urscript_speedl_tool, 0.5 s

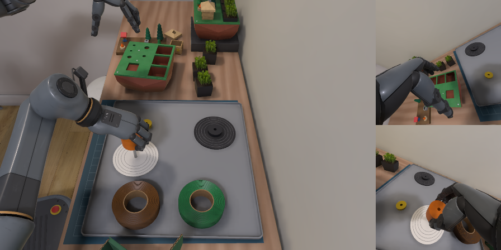R -141 562 444, 3 97 25, 99 1 -15, 47, tips 17 16 123, 26 79 124, 6 80 124, -15 73 121. L -199 420 716, 0 100 0, -96 0 -28, 96, tips 17 13 122, 29 -106 123, 6 -107 125, -18 -107 121. Camera 670, 1 76 65, 100 -2 0

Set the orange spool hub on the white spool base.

speedl(in_tool([-0.003, 0.001, 0.014, 0.00, 0.00, 0.00]), a=5) # right
rq_move(171) # right
set_thumb([0.000, 0.000, 0.000]) # right
set_index([0.000, 0.000, 0.000]) # right
set_middle([0.000, 0.000, 0.000]) # right
set_ring([0.000, 0.000, 0.000]) # right
speedl(in_tool([0.000, 0.000, 0.000, 0.00, 0.00, 0.00]), a=5) # left
rq_move(0) # left
set_thumb([0.000, 0.000, 0.000]) # left
set_index([0.000, 0.000, 0.000]) # left
set_middle([0.000, 0.000, 0.000]) # left
set_ring([0.000, 0.000, 0.000]) # left
